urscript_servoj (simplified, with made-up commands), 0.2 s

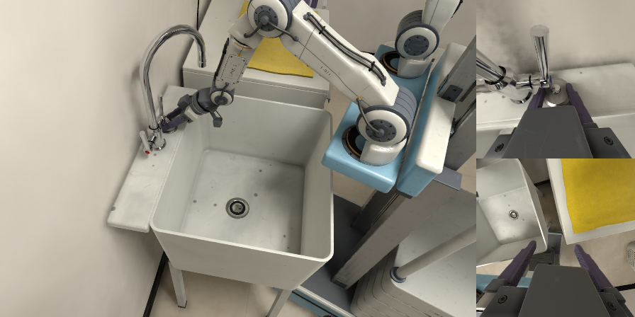R joints -7 0 115 0 64 7, 592 -146 1162, 0 0 -100, 0 -100 0, 80. L joints 2 56 108 23 -31 -8, 852 250 883, 68 22 -70, 31 -95 0, 42. Torso joints 770. Camera 342 811 1671, 25 -55 -79, -87 -48 6
right: servoj([-0.1260, 0.0001, 2.0158, -0.0001, 1.1254, 0.1261])
right: rq_move(0)
left: servoj([0.0277, 0.9816, 1.8846, 0.4045, -0.5419, -0.1475])
left: rq_move(121)
set_torso([0.770])

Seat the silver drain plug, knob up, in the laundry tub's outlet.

left: servoj([0.0278, 0.9824, 1.8836, 0.4045, -0.5415, -0.1477])
left: rq_move(249)
